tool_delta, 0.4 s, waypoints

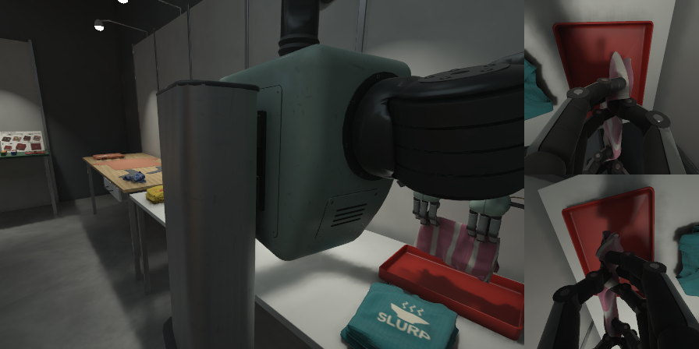R 619 309 641, 19 97 14, -79 24 -57, 3, tips 0 -8 144, 23 2 144, 0 13 146, -23 -1 145. L 537 311 755, 20 97 15, 79 -24 56, 1, tips 0 7 142, 23 8 143, 0 -12 147, -23 2 144. Base. Camera 533, 0 22 98, 100 -1 0

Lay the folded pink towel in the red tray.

R492404567509496491497t500518490i500494498m500487495r500491496 L505583564491502490499t500485491i500502498m500513495r500507496 B500500500
